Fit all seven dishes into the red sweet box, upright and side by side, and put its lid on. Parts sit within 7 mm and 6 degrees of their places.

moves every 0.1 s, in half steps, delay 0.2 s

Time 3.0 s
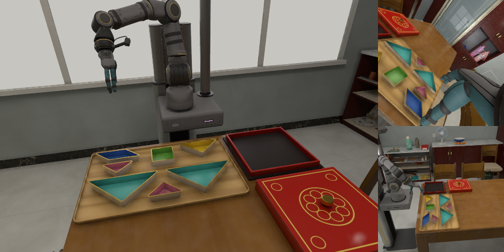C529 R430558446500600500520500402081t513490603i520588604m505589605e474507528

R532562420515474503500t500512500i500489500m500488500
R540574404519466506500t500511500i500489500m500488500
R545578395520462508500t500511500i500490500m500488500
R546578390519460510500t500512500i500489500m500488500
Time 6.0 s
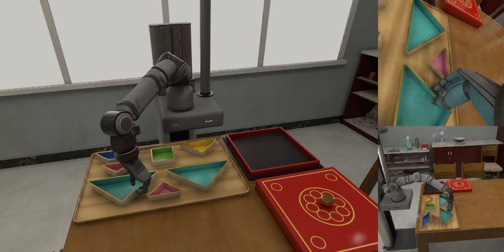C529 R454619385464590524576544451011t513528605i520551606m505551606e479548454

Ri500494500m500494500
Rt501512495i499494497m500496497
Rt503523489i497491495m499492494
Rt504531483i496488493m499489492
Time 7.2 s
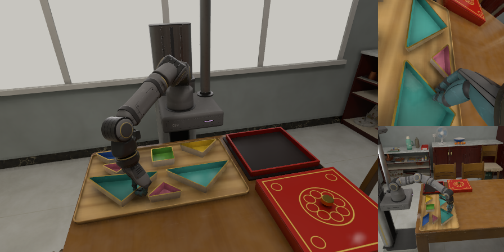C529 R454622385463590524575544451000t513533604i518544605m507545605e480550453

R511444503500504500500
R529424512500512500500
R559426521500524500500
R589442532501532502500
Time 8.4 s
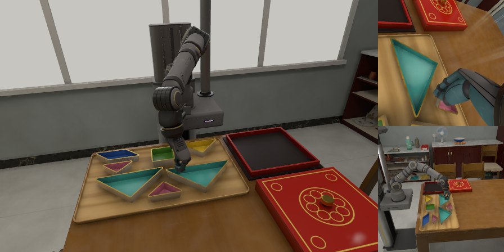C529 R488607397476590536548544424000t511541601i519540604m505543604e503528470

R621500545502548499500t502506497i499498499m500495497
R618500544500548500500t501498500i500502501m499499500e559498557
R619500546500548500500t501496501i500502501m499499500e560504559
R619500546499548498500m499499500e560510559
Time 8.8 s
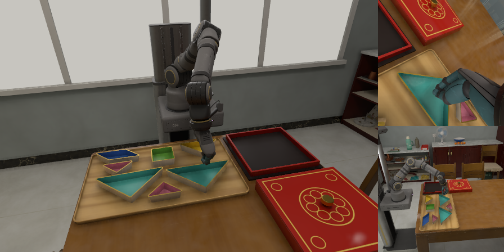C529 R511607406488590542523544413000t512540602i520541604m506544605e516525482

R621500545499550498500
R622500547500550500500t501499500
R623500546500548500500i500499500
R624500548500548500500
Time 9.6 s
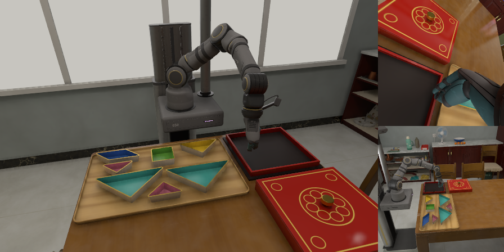C529 R551608421510590542477543413000t512537602i520543605m504544605e532531497

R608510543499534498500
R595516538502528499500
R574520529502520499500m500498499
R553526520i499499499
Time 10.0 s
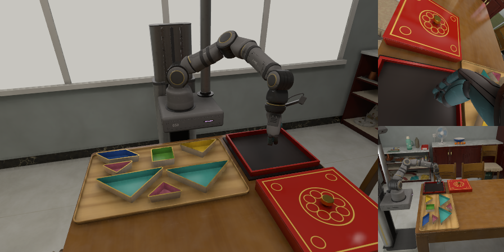C529 R571608428520590538457543420000t512537603i520543605m505544605e538539502

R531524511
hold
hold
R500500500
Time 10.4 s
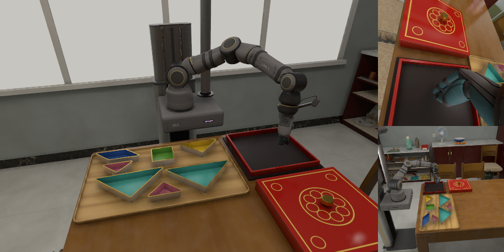C529 R582612432523590537451543425000t512537603i520543605m505543605e541544502

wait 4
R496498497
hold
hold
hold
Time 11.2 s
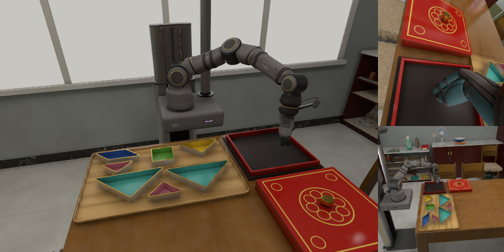C529 R582613433523590537451544425000t512537603i520543605m505543605e541545502

hold
R492480497t501500500i500499500m500500499
R481464494t501495501i501504500m500504500
R449462484t501490502i501508501m500508501
R413474471t501489502i501509501m500509501
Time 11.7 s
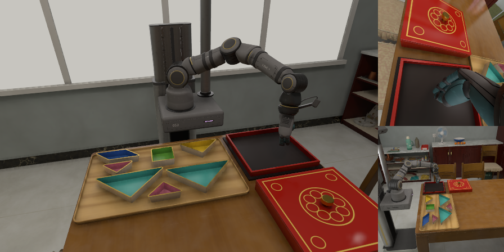C529 R581611432523590537451544425000t513536603i520544605m505545605e540543502

R385486461i500507500e478462500
R371494457t499496500i499504500e477464494
R366498455500498500500e475466486
R363498454e473468478
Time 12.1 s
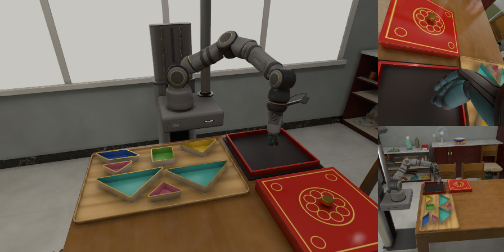C529 R565608427524590537451544425015t513526605i521553605m505553606e537537502

R361500455e471470470
R361500455e468474465
R363500454e467478459
R363498454e464484453
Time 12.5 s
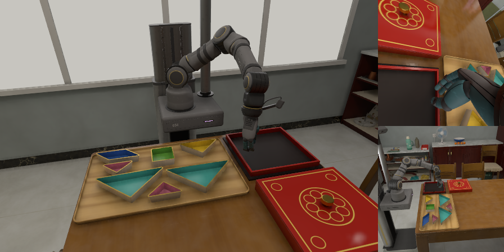C529 R543607419524590537451544424016t513525604i520554606m505554606e532531498

R363498454502500499500e462488450
R361500455e460492444
R361500455500498500500e458494441
R363500454500498500500e455498440
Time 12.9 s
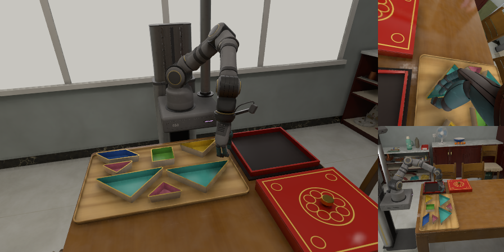C529 R520607411524590538452545425016t513525604i520554606m505554606e526529489

R364498456e451504437
R364500456e448510435
R363500454e443514435
R363500454e438518433
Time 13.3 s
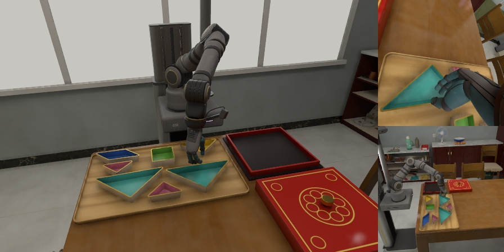C529 R500607405524589538453545424016t513525604i520554606m505554606e520529481

R363500454e432522434
R361500455500498500500e425528435
R362500457e419536436
R364500456e412540440
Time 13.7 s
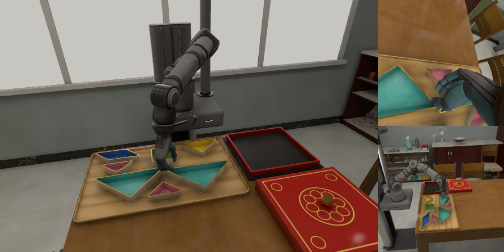C529 R477607397524589538453545424016t513525604i520554606m505554606e510532470

R369504456e408548445
R372508459e402552452
R386514463e407556461
R403518470
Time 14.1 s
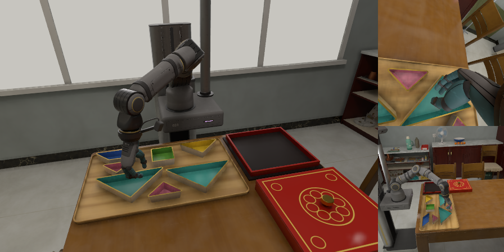C529 R452608389524589539453546424016t513525604i520554606m505554606e492541458

R430526478
R454528486499500498500
R475522491
hold
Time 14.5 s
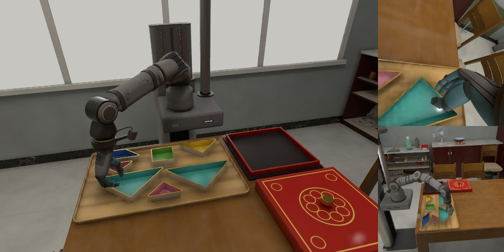C529 R440611385524589539453546424016t513525604i520554606m505554606e481547454

hold
hold
hold
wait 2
R501500502
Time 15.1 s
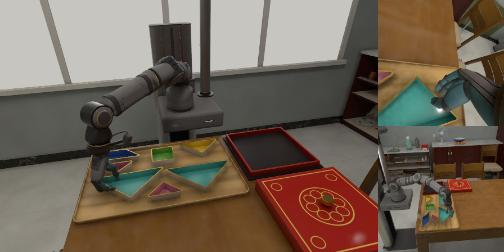C529 R438613384524589539454546424016t513525604i520554606m505554606e477550453

hold
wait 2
R500512500
R500526500501500502500
R500540500
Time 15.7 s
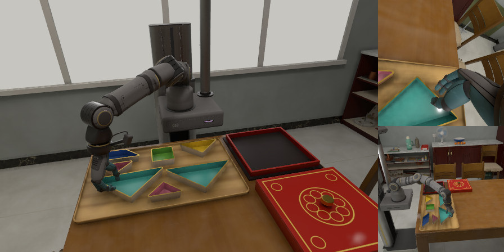C529 R438614384524589539454545424016t513525604i520554606m505554606e478550453

R503544501t500503500i500496499m500496499
R503540501t500505500i500494499m500494499
R500532500i500494500m500495500
R500520500t500504500i500496500m500496500
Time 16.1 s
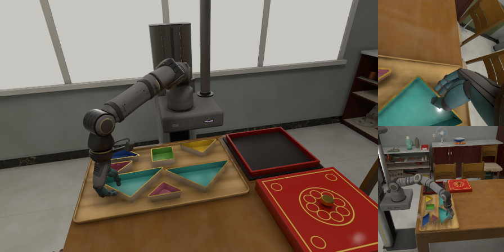C529 R438620384523589539453546424010t513527604i520550605m505550605e478553452

Rt500504500i500495500m500495500
Rt500504500m500495500
Rt500504499i499498499m500498499
Rt502516494i498494497m500495496
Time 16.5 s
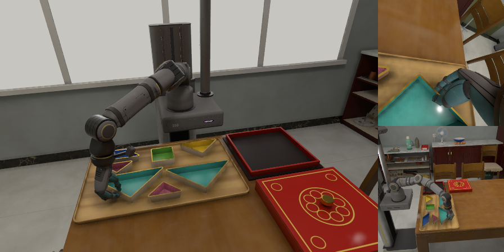C529 R438623384523589539453545424003t513531605i520546606m505546605e478554452

Rt503526488i497490495m499490494
Rt504528485i497488494m499489493
Ri498487494m499487493
hold
hold
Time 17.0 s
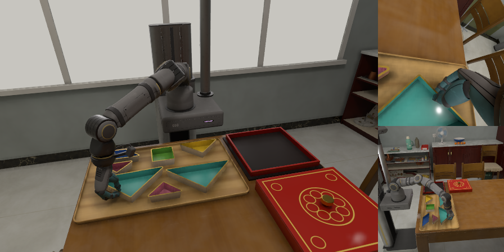C529 R438623384523589539453545424000t513533604i520544605m506545604e478554452

R500490500i494490496
R500478500
R500468500
R500464500t502527486i495486493m502489494
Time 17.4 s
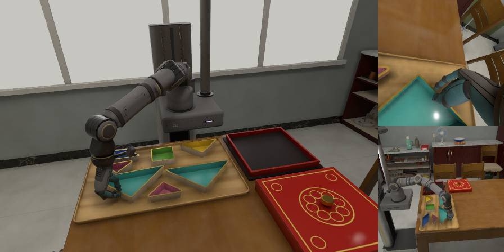C529 R438622384523589539453545424000t514533604i522545605m502544604e478553452

R498464501
R498466501
R501476502
Rt501527486m499490495
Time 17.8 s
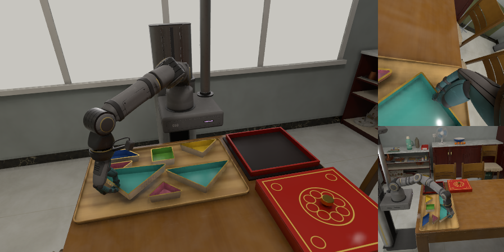C529 R438617384523589539453545424000t514532604i519545605m505544604e478551453

hold
R500498500
hold
hold
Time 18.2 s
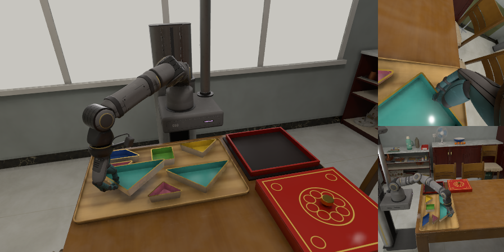C529 R438615384523589539453545424000t513533604i519544605m506544605e478550453

R500476500
R505456504
R533452519
R567464537500500500500e582442527
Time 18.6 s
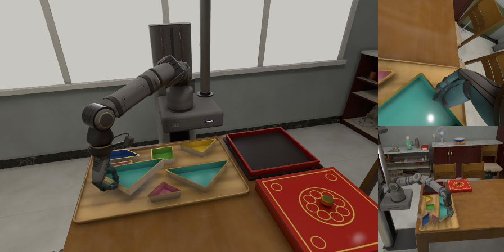C529 R438614384523589539453545424000t513533604i519544605m506544605e478550453

R599480552t501527486i498487494m498489493
R614490562498498501500
R621494567
R622496569t503527486i494492496
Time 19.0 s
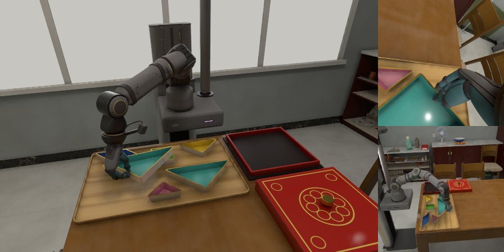C529 R449608390523590538453544424000t513532604i523543604m507545605e488542457

R624498568501498502500
R623498567e578456581
R623498567499498503500e573462584
R623498567e565468586
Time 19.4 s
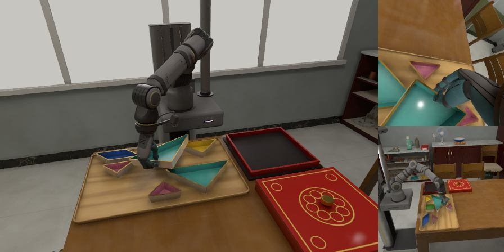C529 R470608401522590537453543423000t511533604i520543604m508546605e504530468

R623498567498498501500
R621498567
R621498567501498502500t506527486i498490495m496487493
R623498567501498502500
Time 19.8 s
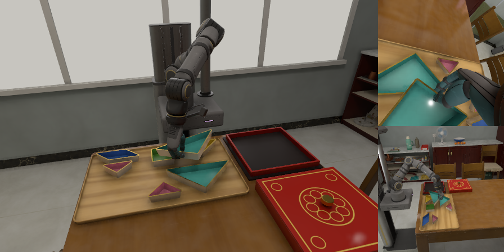C529 R490608412520591536453541422000t511533604i519543604m508546605e516524483

R623498567499498503500e541498587
R623498567e539504588
R621498567498498501500
R623498567i496491496m496486492
